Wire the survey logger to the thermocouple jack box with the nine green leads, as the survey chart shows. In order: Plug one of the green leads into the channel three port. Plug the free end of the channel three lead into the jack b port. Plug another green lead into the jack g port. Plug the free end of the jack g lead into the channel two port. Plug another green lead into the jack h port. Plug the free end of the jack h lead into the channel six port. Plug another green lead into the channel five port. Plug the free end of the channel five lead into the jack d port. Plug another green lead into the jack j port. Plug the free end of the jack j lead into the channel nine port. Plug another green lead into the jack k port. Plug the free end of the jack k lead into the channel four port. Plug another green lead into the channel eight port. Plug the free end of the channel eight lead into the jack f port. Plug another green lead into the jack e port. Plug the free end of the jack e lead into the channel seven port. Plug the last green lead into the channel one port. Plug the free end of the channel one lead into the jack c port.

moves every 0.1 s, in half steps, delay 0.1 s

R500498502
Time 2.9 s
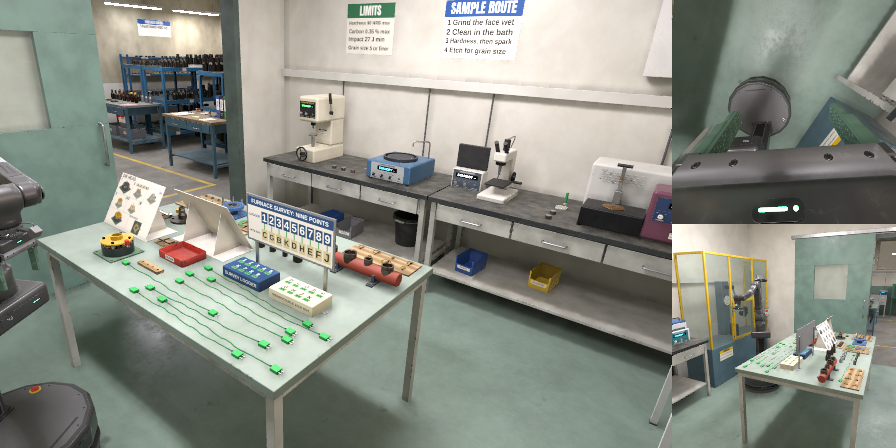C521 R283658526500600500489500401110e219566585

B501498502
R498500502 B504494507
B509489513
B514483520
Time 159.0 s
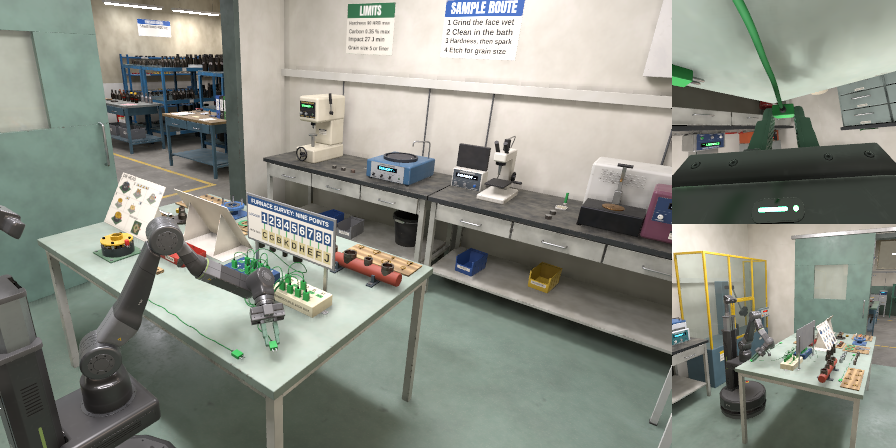C521 R457722552527561425595498533024e370638567

R532444586542520493500
R534452585545522494500
R535458584548522494500
R537458582550522493500
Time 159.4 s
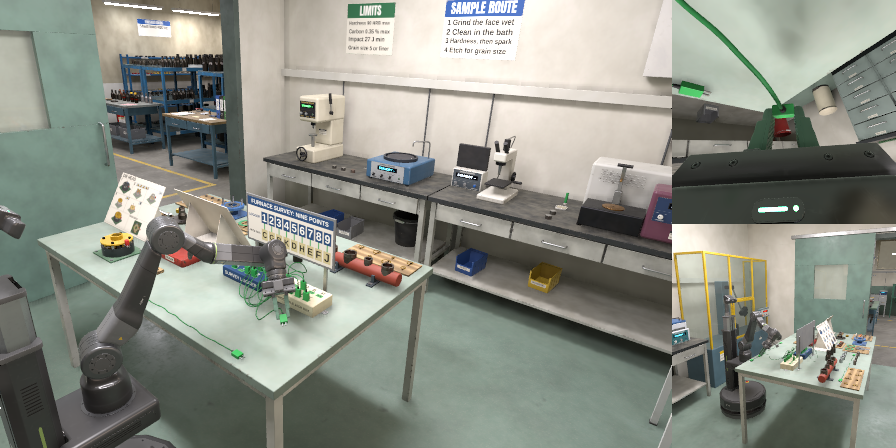C521 R464710570521579442598486516024e371639570

R536458581547524492500
R536460581547524492500
R537460582547522492500
R536458581548522491500
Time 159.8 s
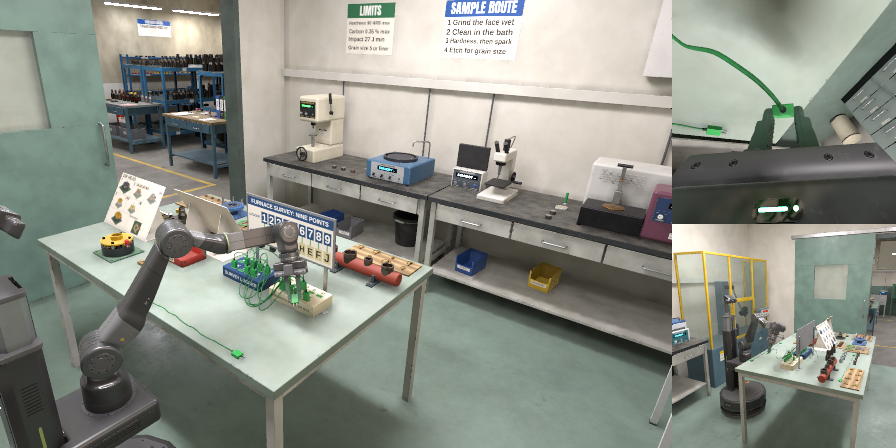C521 R472701588517594469598480493024e376643573

R534460582548522491500
R535460584548524491500
R536462585548524494500
R538466584548522494500
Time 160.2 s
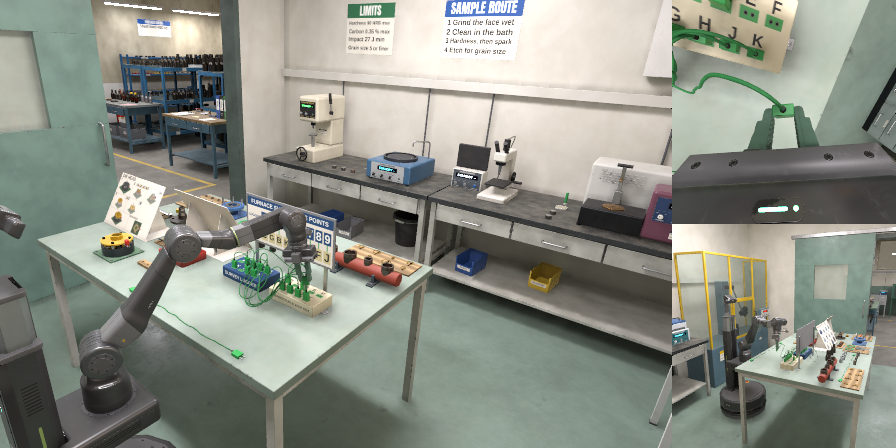C521 R480693606520598500593481469024e382648575

R538480584548522491500
R538500584548524491500
R529534568545522494500
R515578536538518494500
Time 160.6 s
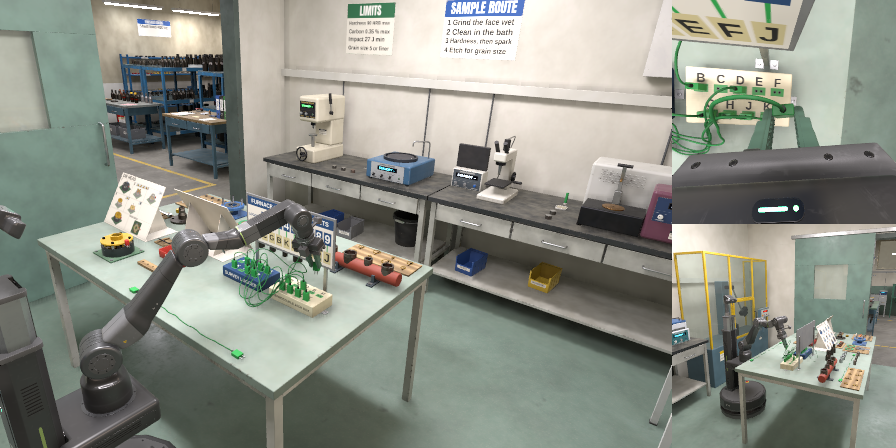C521 R488689625527592530586491449024e386652577

R504598509528514494500
R498594497516510495500
R498578497
R496558498
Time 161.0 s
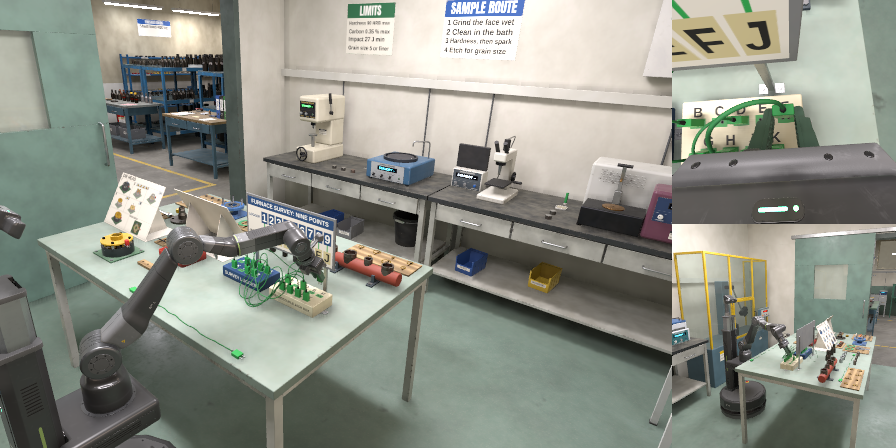C521 R491707630534582545580500440024e383648573

R496538498
R496514498500500500500
hold
hold
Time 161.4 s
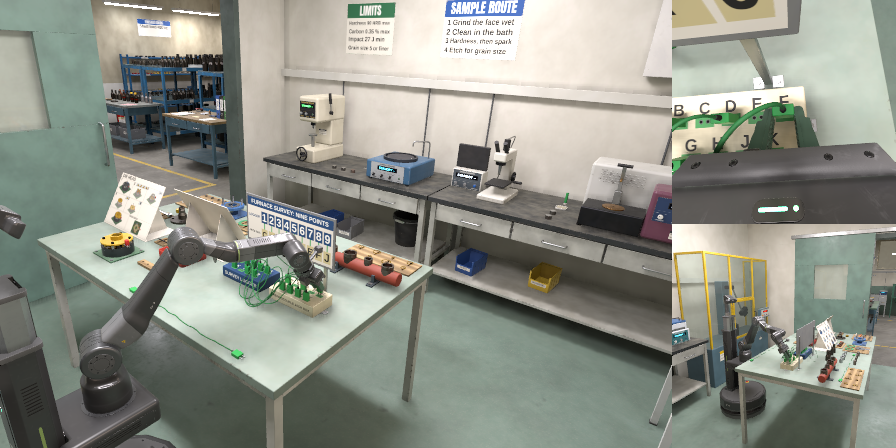C521 R491716630535582545579500439024e384649574

R497498500
hold
R497502500
R497506500
R497512500
R497516500
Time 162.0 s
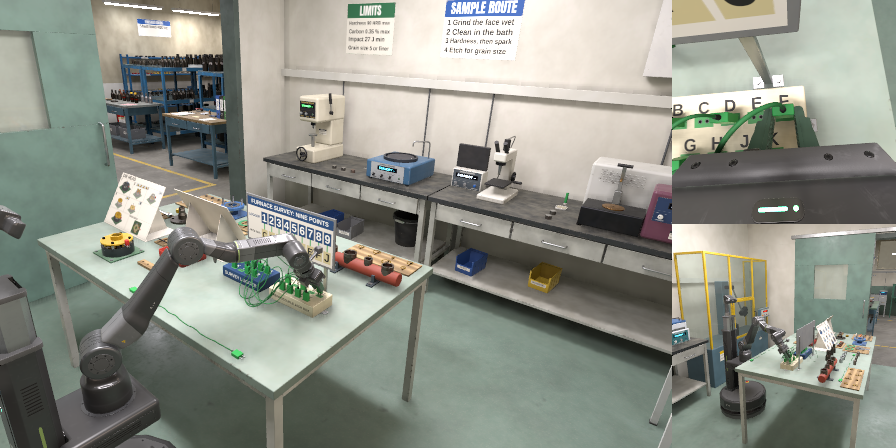C521 R491717630535582545579500439024e384649574

R497518500
R497524500
R497528500
R497532500
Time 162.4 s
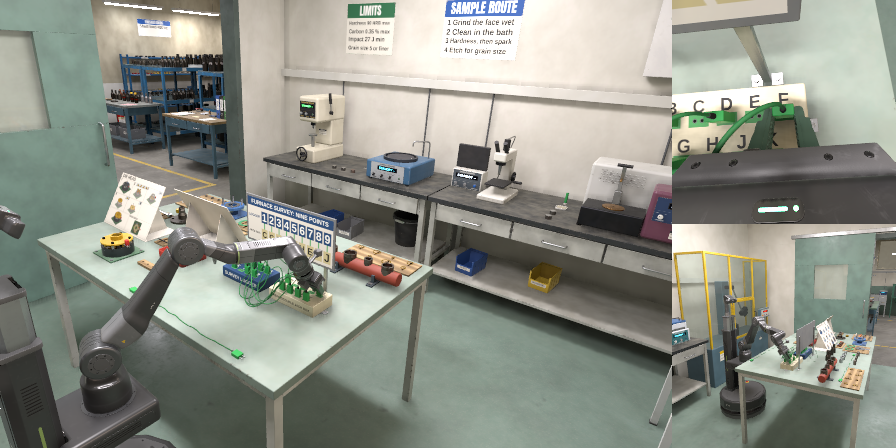C521 R491719630535582546579500439024e384649574

hold
hold
R497512500
R497502500
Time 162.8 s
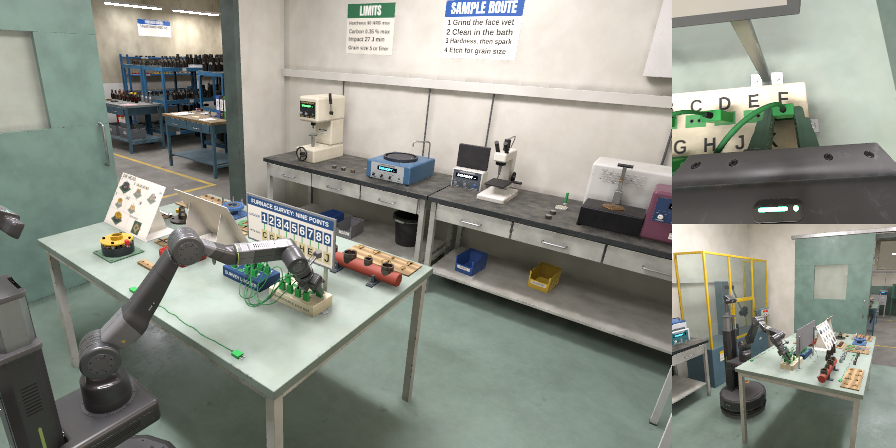C521 R491721630536581546579500439024e384649574

R497500500
hold
hold
R497500500498500501510
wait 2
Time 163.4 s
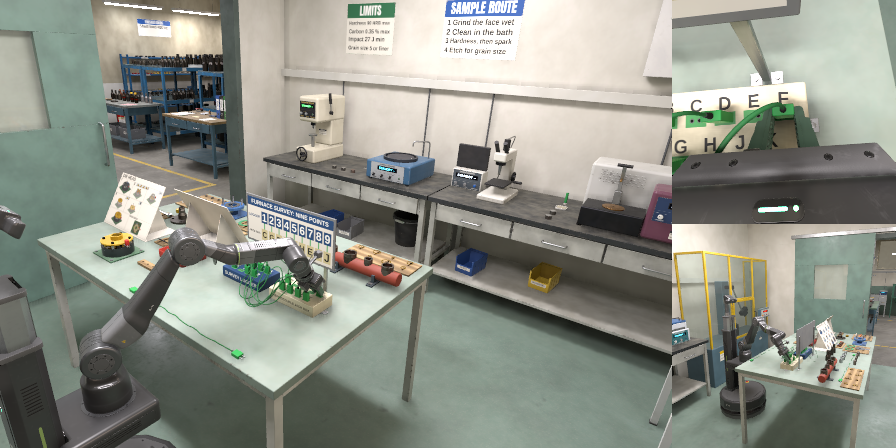C521 R491721630535582546579500439024e384650574

hold
hold
hold
R491484492
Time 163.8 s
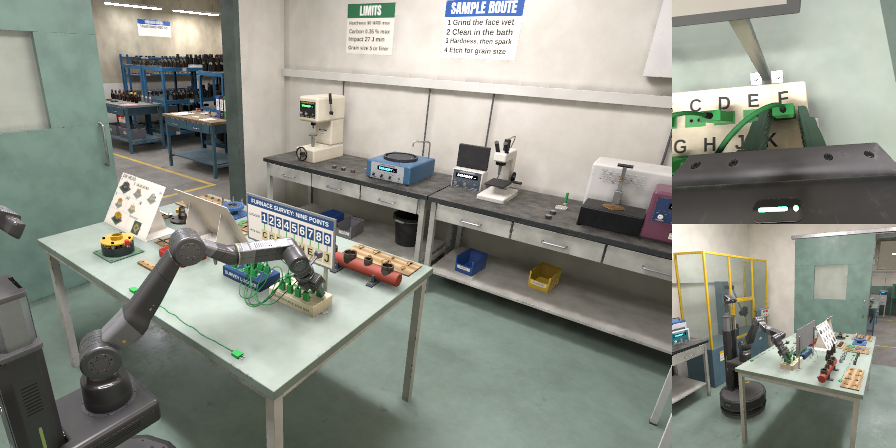C521 R491721630534582545579500439034e385650574

R479456476
R462432456496498498500
R445426436489492498500
R434438429478482497500
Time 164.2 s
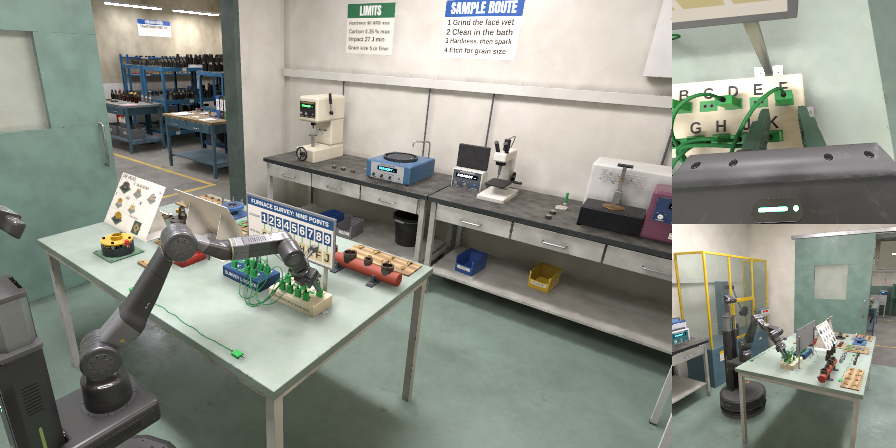C521 R485711623534583544580498440034e380645570

R433458430464474495500
R435480436456470495500
R441494444454468495500
R445502446452466493500
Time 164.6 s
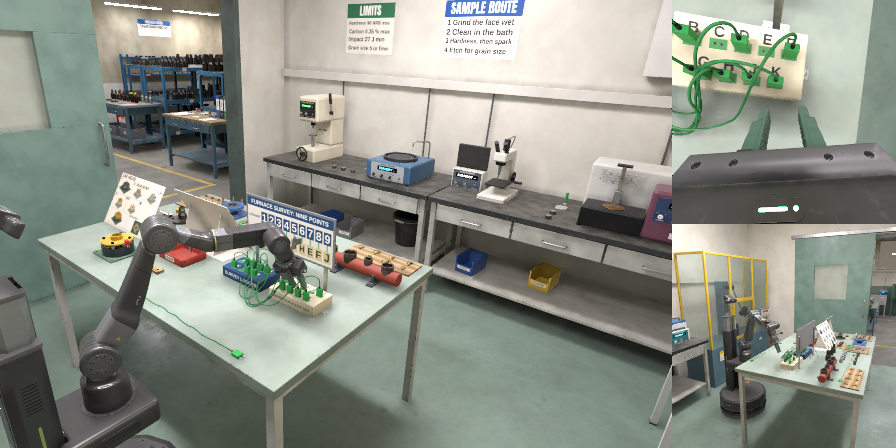C521 R472704609531591527590482459034e368636564

R446508448452466493500
R444510449454468495500
R444514449454468495500
R444514449452468493500
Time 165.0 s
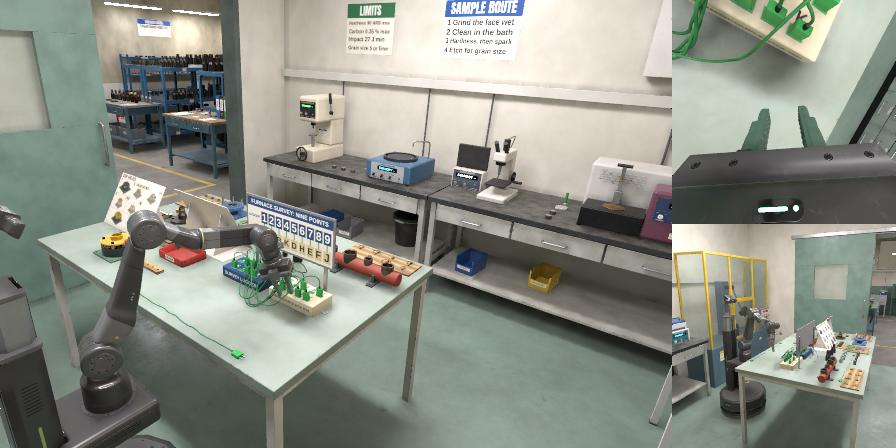C521 R460706598531595503595469491034e359631563

R444516449452468493500
R444516449454468495500
R444516449454468495500
R446514448455468494500
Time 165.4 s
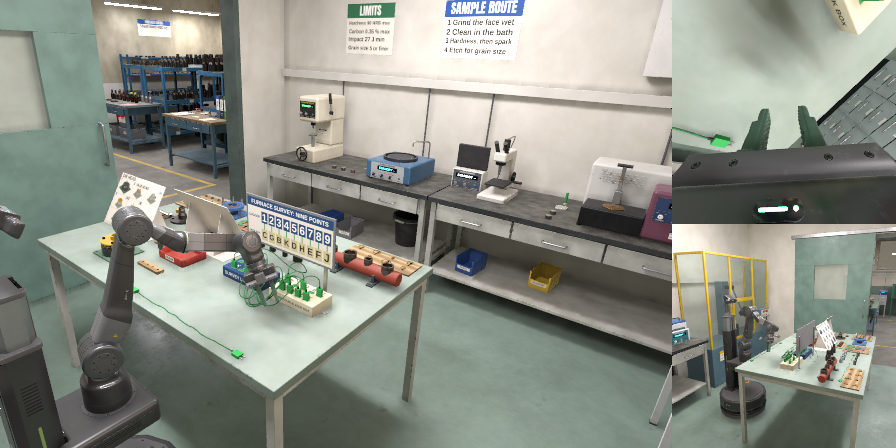C521 R449709587538590479591468525034e350628560

R446514451455468494500
R444516449455468494500
R444516449455468494500
R445516446454468495500
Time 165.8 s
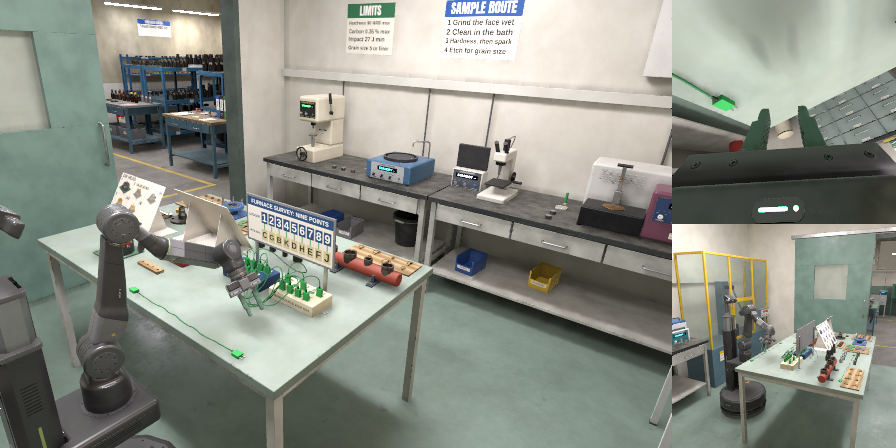C521 R437713576549578461580477556034e341625556

R444520445454468495500
R440526440460472493500
R438534434468478494500
R450542440479484498500
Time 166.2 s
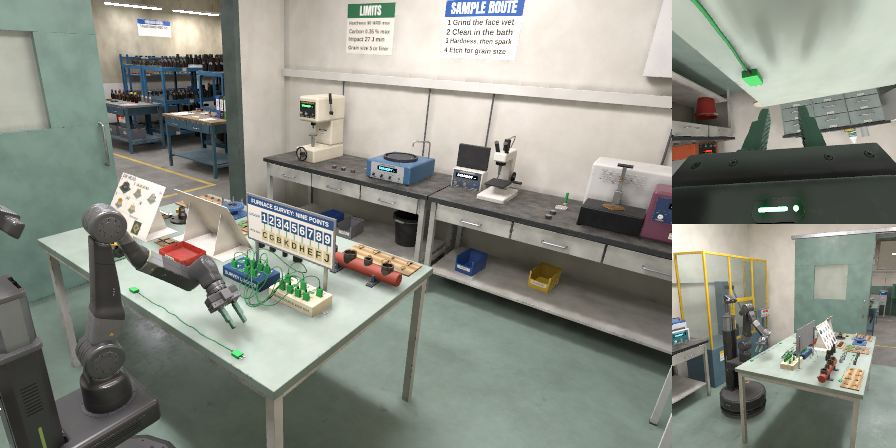C521 R425718564563561451564495576034e334623552

R472546456
R489538476
hold
R499504498
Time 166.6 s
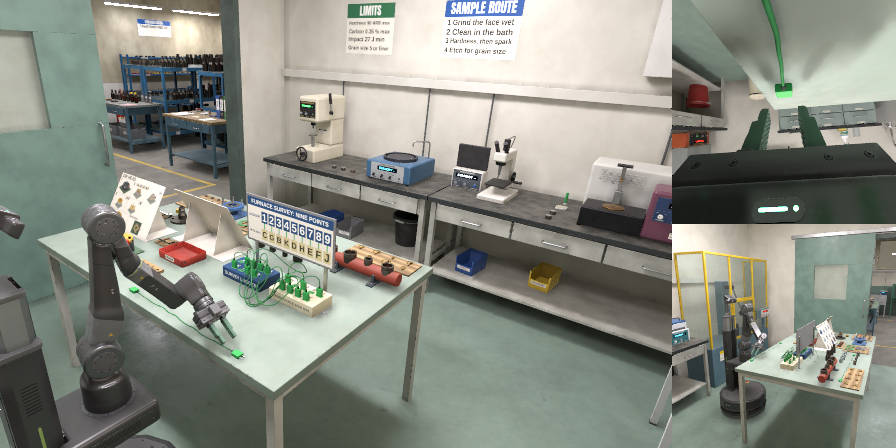C521 R420726556565558451560500580034e334623550

hold
R500500500499500498500
hold
hold
hold
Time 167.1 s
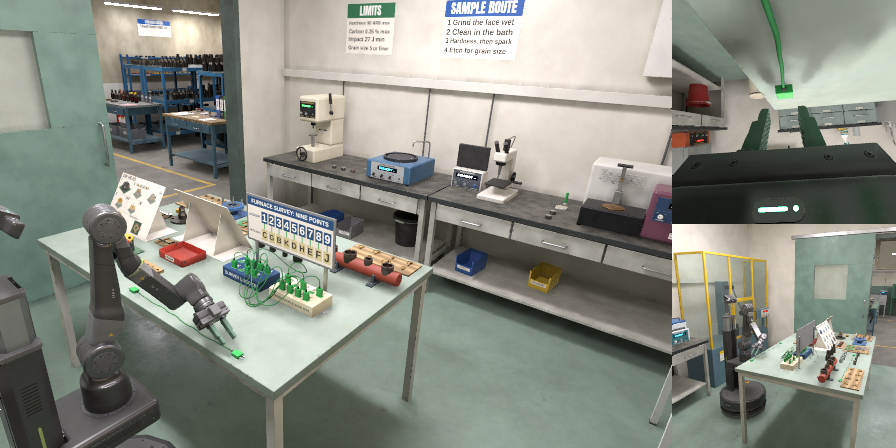C521 R420726556566557450560500580034e335623551

hold
hold
R502500499
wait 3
R517518490
R533536478
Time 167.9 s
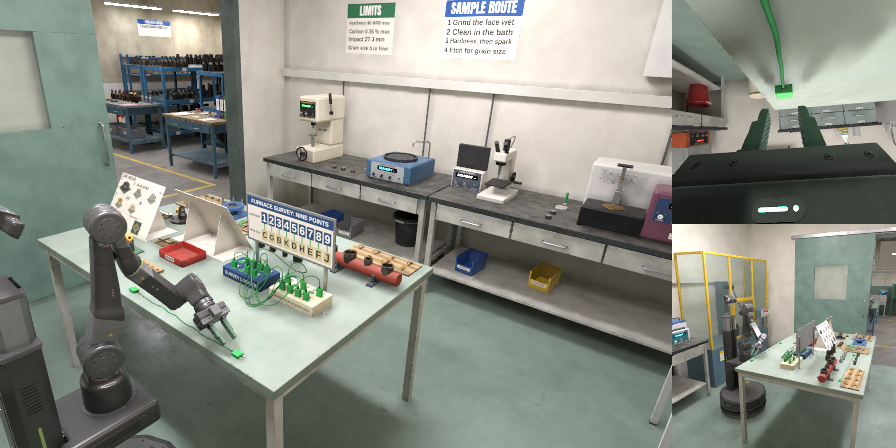C521 R420726556565557450561500580034e335623551

R534542475
R524534482
R511520492
R503506498
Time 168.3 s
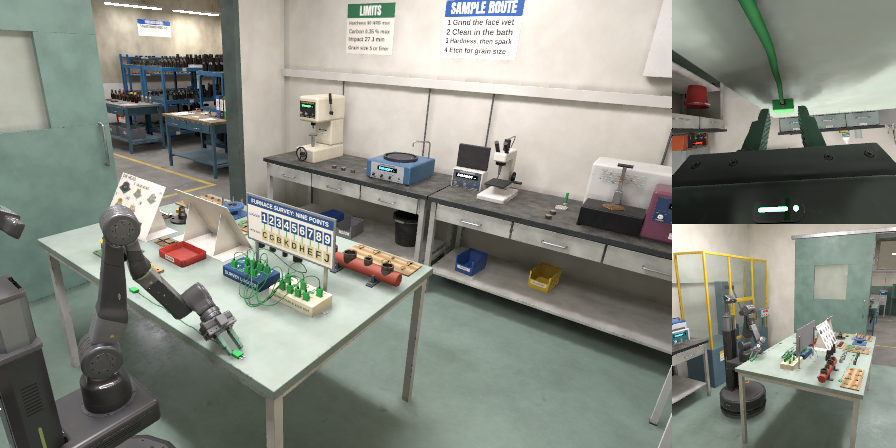C521 R426734551565557450561500579034e345625555

hold
hold
R499498498500500500466
hold
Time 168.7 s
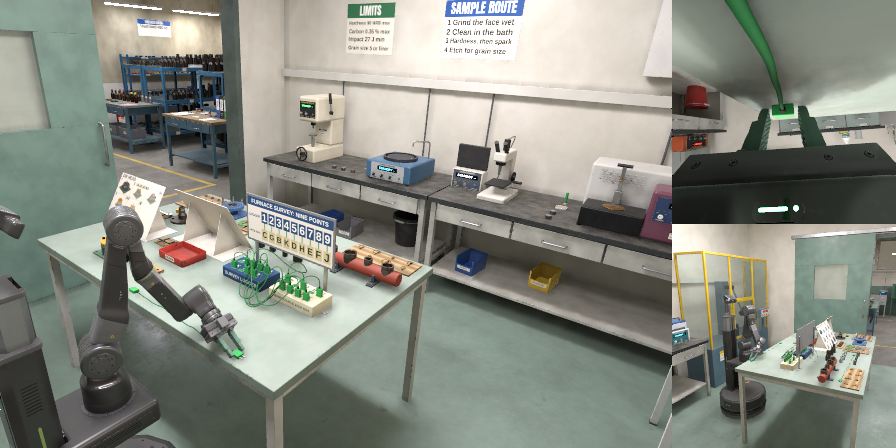C521 R427735551565557450561500580034e346626555

hold
R498500501
hold
hold
R496482505
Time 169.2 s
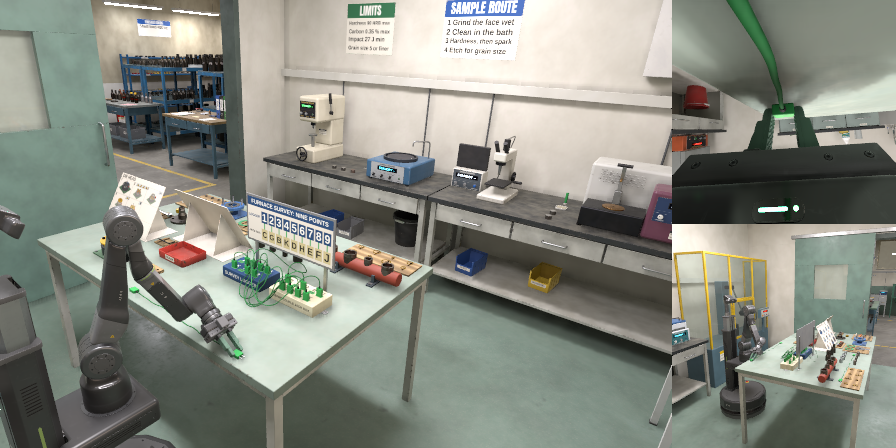C521 R427735551565557450561500580024e346626555

R492454513
R500428530506504501500
R516418555514510502500
R535424574522518503500
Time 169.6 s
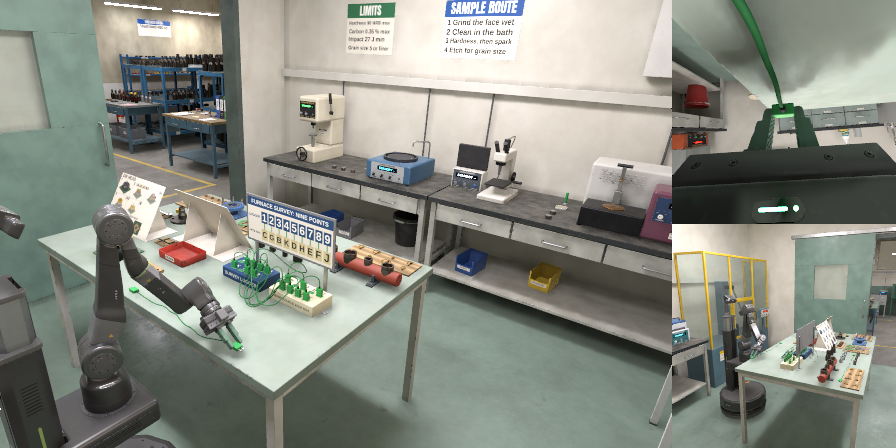C521 R426726554565558451561499579024e338624552

R547436582534524505500
R553450580539528506500
R553458578542530506500
R552464576544532505500
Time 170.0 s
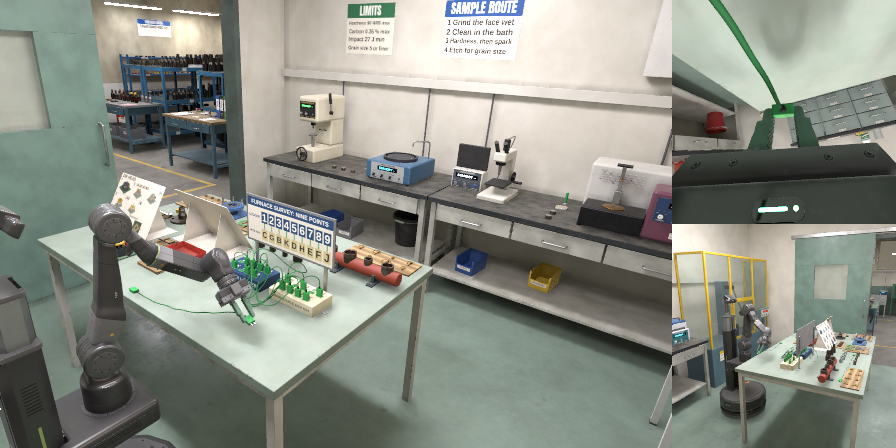C521 R436712570555571455574484566024e338624554

R552464573544532505500
R552464573545530506500
R552464573546530505500
R551466572545532504500
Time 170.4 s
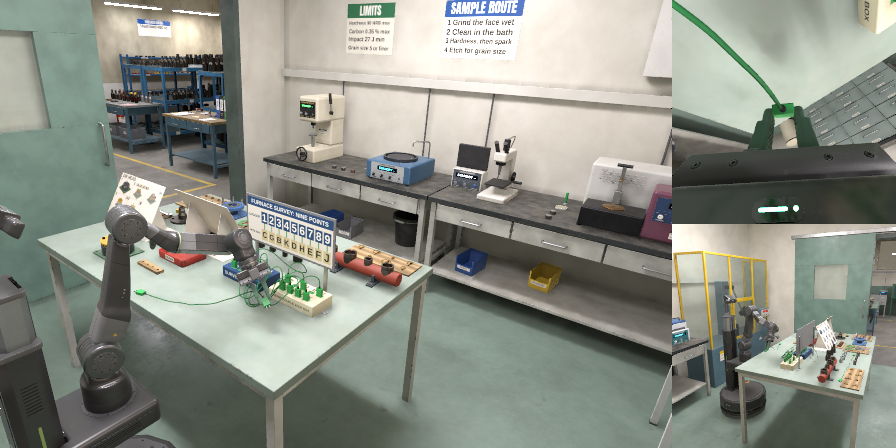C521 R447705587542585470587471539024e347627561

R551466572544532505500
R552464573545530506500
R552464573545530506500
R551464572545532504500
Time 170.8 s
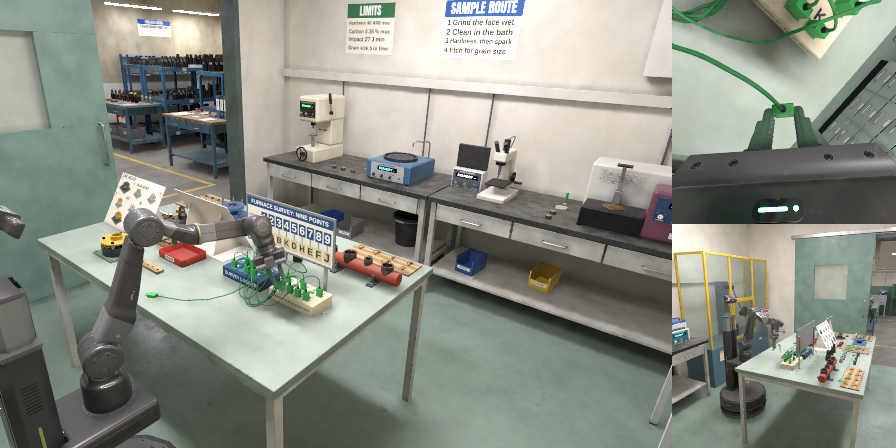C521 R458698603533594490594467507024e357632567

R551464572545532504500
R551466572546532505500
R552470573545530506500
R555482576545530506500
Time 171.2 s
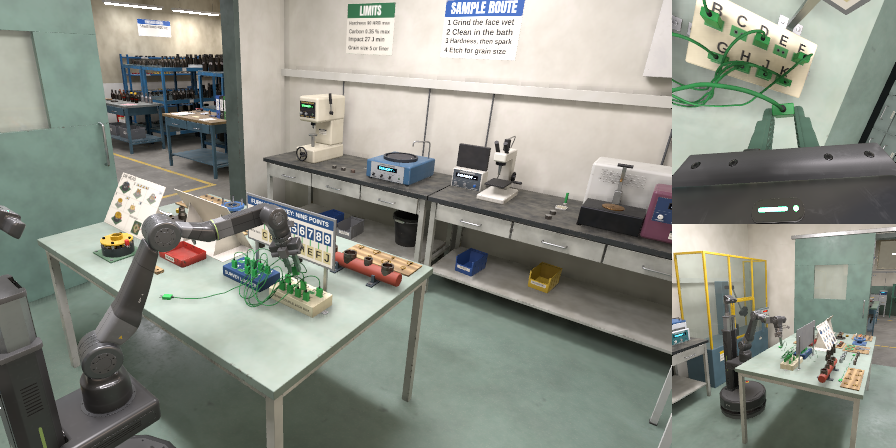C521 R470690618530594514593474474024e368638572

R556496578545532504500
R544530562542530503500
R525574536538526504500
R508600514528520504500
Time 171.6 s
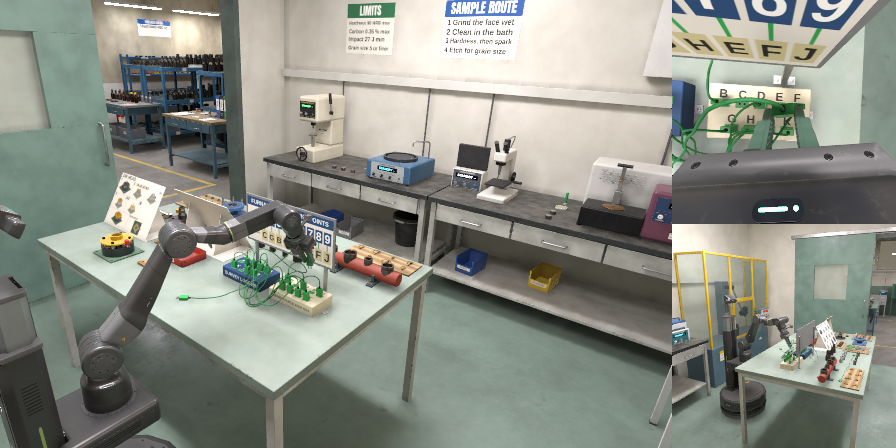C521 R481691634532587536585490448024e377645576

R500598503516512501500
R496580498
R498562497502502499500
R498540497
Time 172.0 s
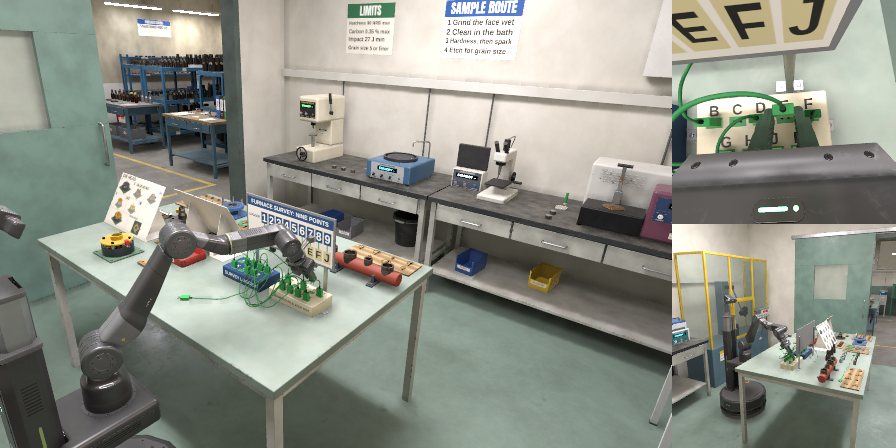C521 R483711636535582545580500440024e377645575

R496516498500500500500
hold
hold
hold
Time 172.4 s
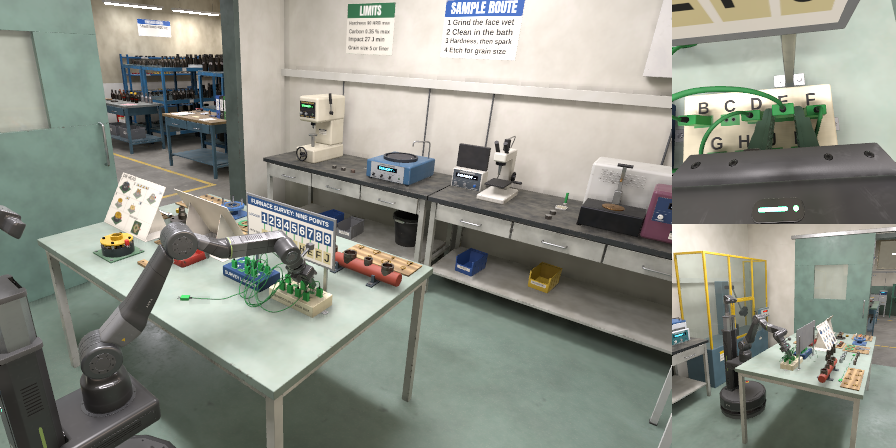C521 R483716636535582545579500439024e378646575

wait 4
R496502501
R494508499
R496512501
R497514500
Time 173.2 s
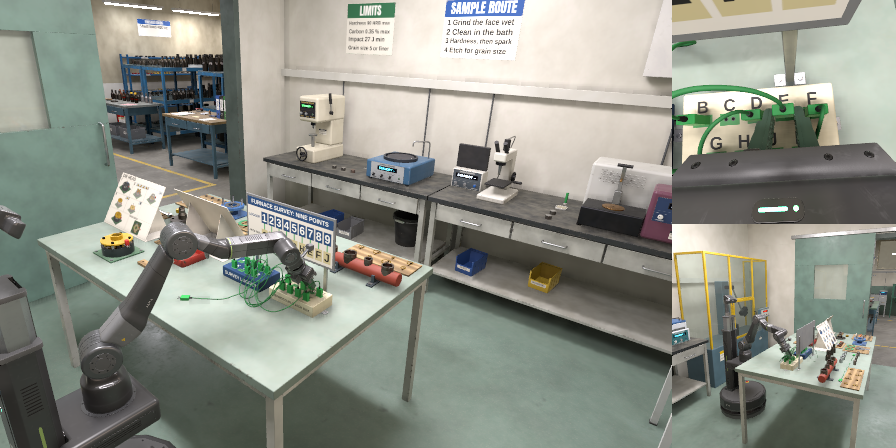C521 R482717636535582545579500439024e378646575

R497520500
R497526500
R497530500
R497532500
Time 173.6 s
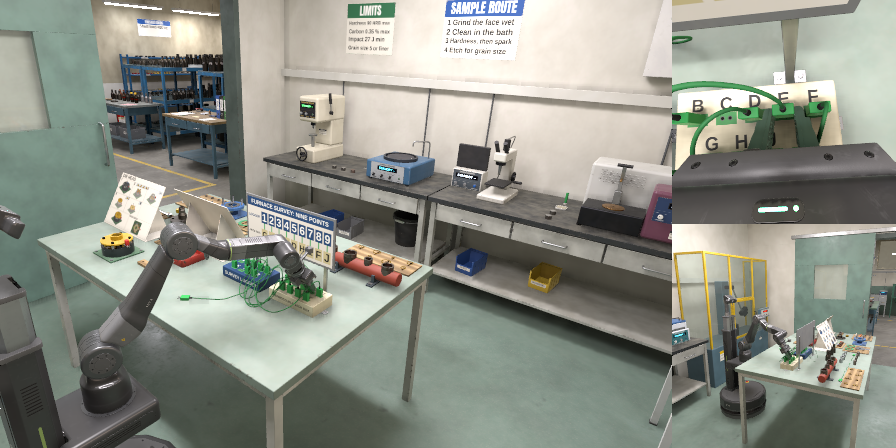C521 R482720636536581546579499439024e378646576

R498530501
hold
R498512501
R497502500
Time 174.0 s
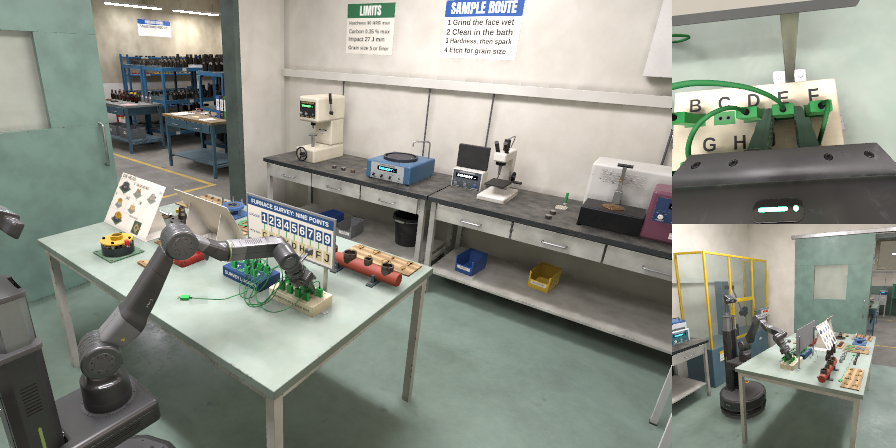C521 R482721636536581546579499439024e379646576

R497500500
hold
hold
R497500500500500500510
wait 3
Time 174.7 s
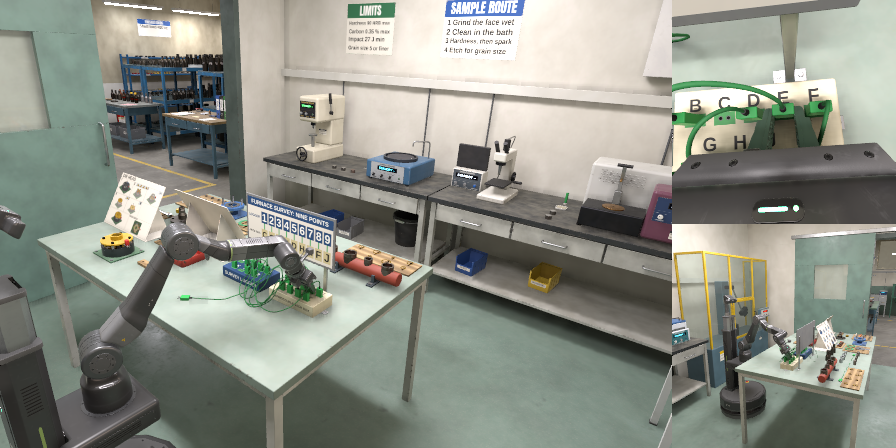C521 R482721636535582545579500439024e379646576

hold
hold
R491484492
R480458477
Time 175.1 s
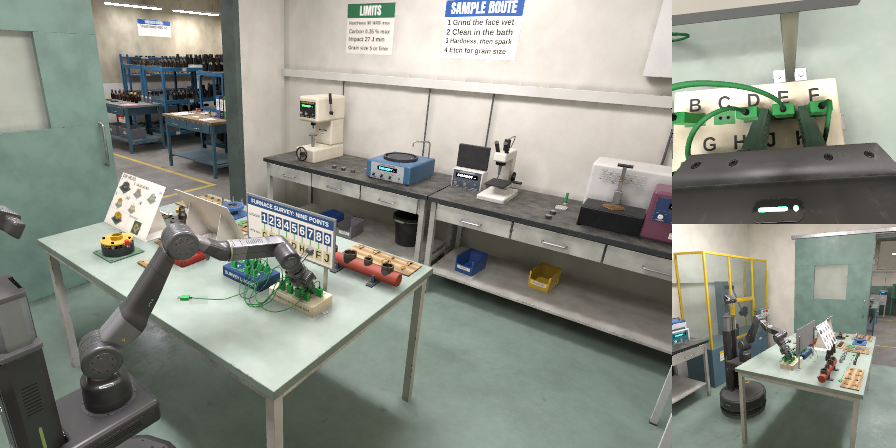C521 R482721636535582545579500439034e379646576

R458432461498500501500
R436420451498502507500
R410430450492508516500
R392452456484516529500
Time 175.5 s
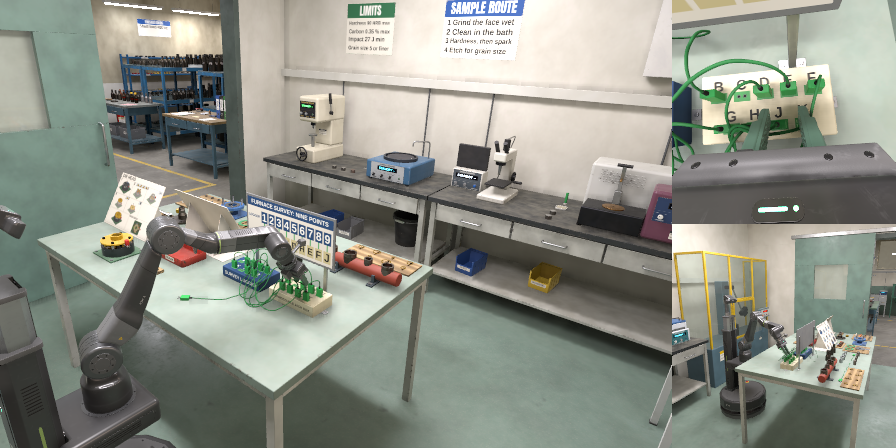C521 R472707627533584544578502438034e370638570

R382474466478520541500
R386494475478522547500
R390506480476522548500
R391512484476522548500
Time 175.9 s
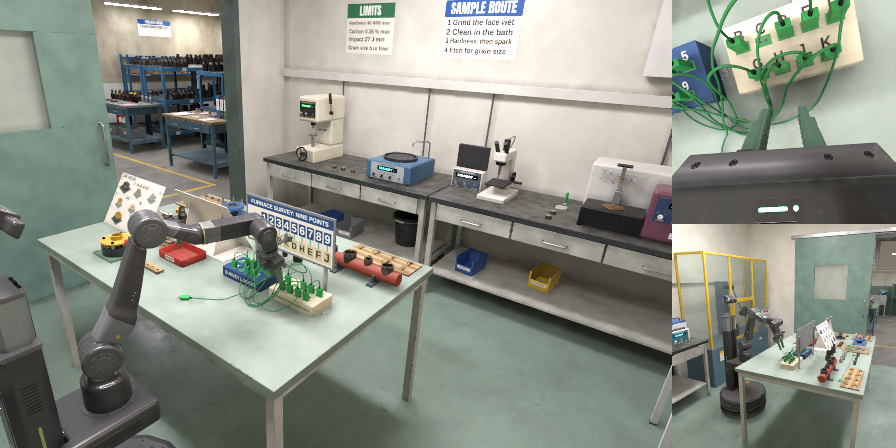C521 R448703621512595527566513426034e359632566

R390514487476522548500
R390516487476522548500
R390516490476522548500
R390516497477522550500
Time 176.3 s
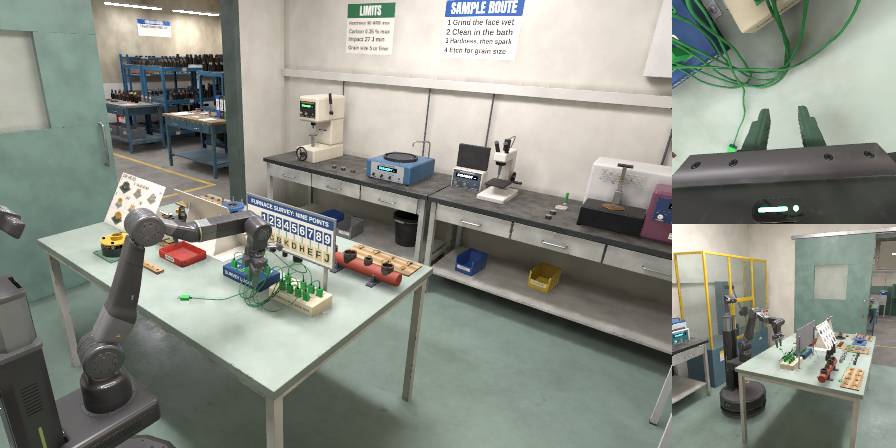C521 R425706618481598511547519414034e356631567

R391518505477524550500
R391520512476524548500
R393522521476522548500
R396522531476522548500
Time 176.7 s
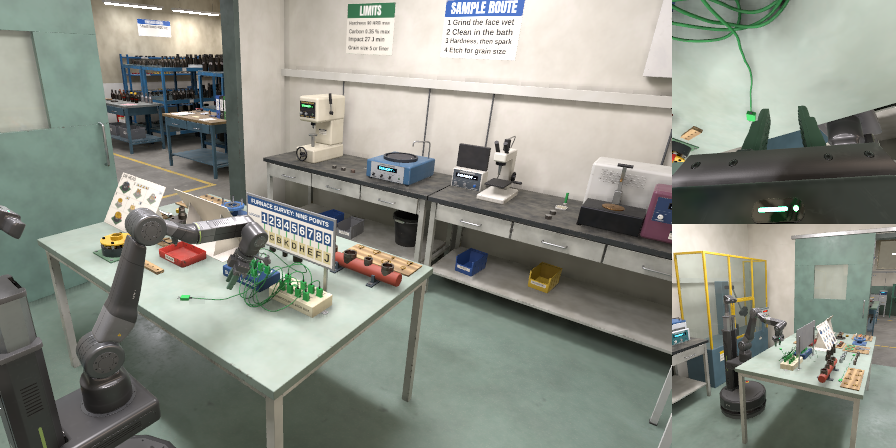C521 R402710619450587501525515404034e356632570

R397524543478522547500
R396528551479522546500
R398532554483520540500
R404538552487514530500
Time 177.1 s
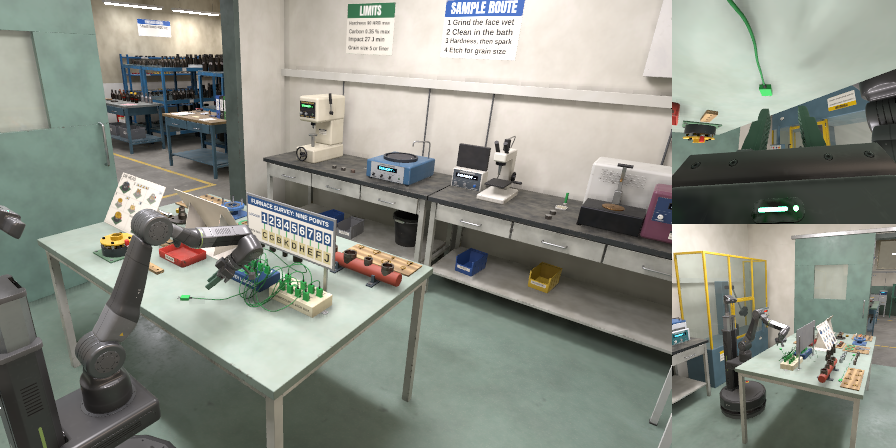C521 R380716628425566499506504400034e357635577

R421542542493508518500
R446546525498504507500
R471538512
R488520504
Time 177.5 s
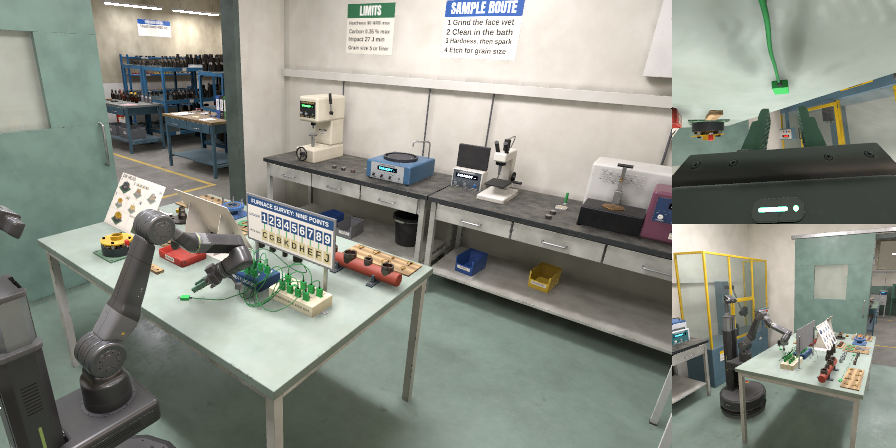C521 R366725635418557499500500400034e356638583

hold
hold
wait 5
R476518501500496500500
R453536500500494500500
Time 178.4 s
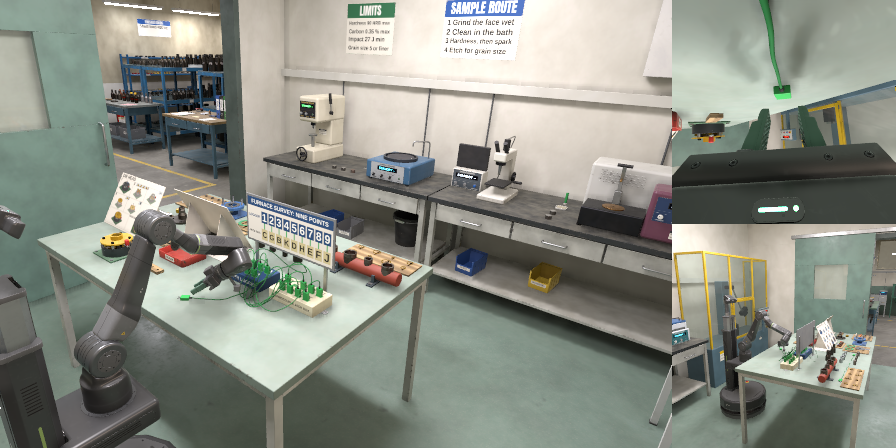C521 R365726636418557500500500400034e357638584

R453542500500494500500
R467532500
R482518499
hold
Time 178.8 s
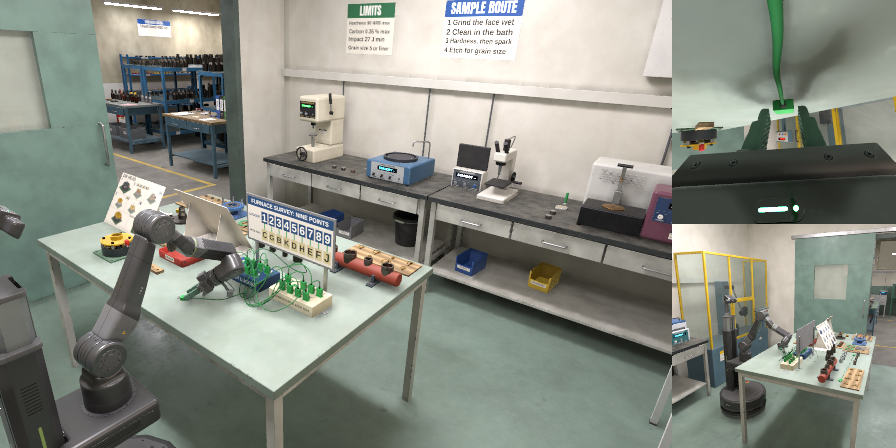C521 R357734636418557497504500400034e355639588

hold
hold
R500500497500500500466
hold
hold
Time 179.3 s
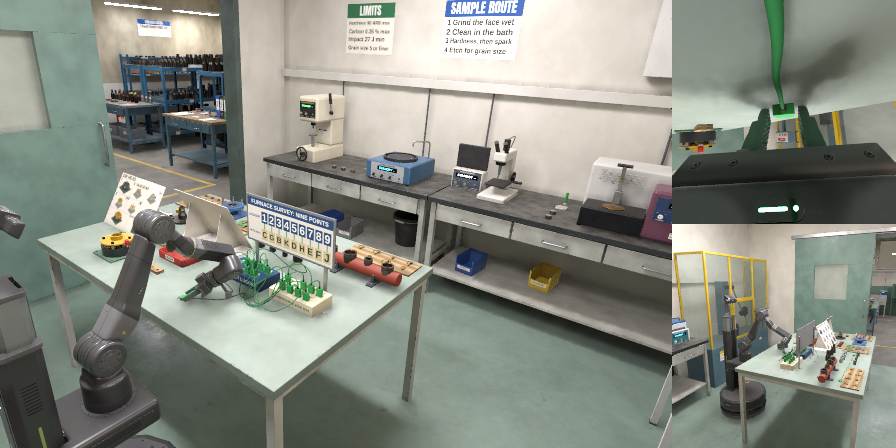C521 R356735636418557497504500400034e354639588

hold
hold
hold
R504482502
R514456502
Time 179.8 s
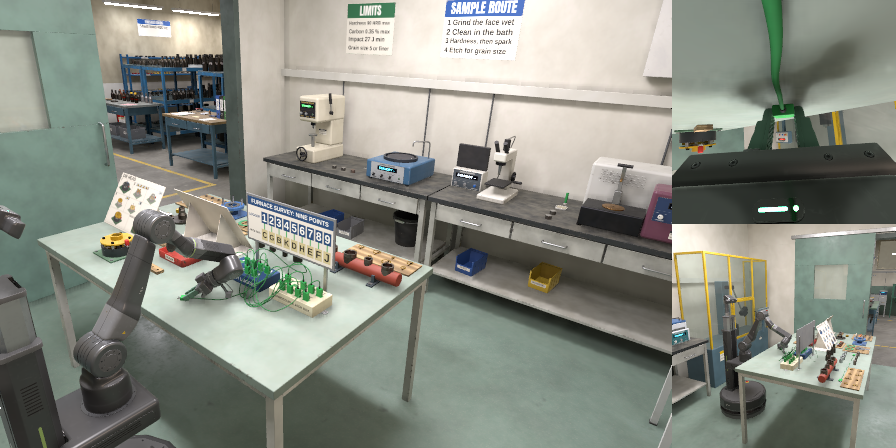C521 R356735636418557497504500400024e354639588

R527436510506496491500
R541428524512490479500
R545434534518484467500
R544450535520482460500
